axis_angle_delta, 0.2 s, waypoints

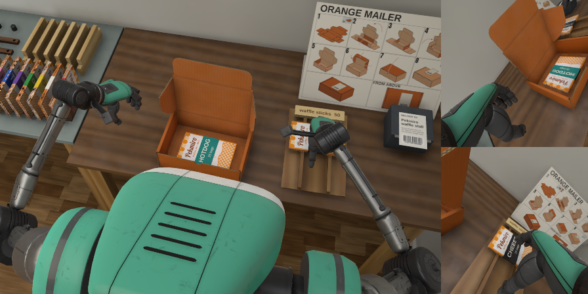R 555 -194 855, -2 0 -100, 100 2 -2, 96, tips 15 -12 123, 21 106 124, 4 107 125, -12 107 121, -28 105 102. L 528 321 907, 6 -2 -100, -87 49 -6, 49, tips 15 -15 125, 21 -79 125, 4 -79 125, -13 -79 122, -27 -81 109. Base. Camera -117 -74 1890, 51 11 -85, 20 -98 -1

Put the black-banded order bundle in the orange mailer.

right position: 4.5 -1.2 -0.7; rotation: -0.27 -0.94 -0.22 0.4; thumb: 0.0 0.0 0.0; index: 0.0 0.0 0.0; middle: 0.0 0.0 0.0; ring: 0.0 0.0 0.0; little: 0.0 0.0 0.0
left position: 0.0 0.0 0.0; gripper: 4.9; thumb: 0.0 0.0 0.0; index: 0.0 0.0 0.0; middle: 0.0 0.0 0.0; ring: 0.0 0.0 0.0; little: 0.0 0.0 0.0
base: 0.0 0.0 0.0
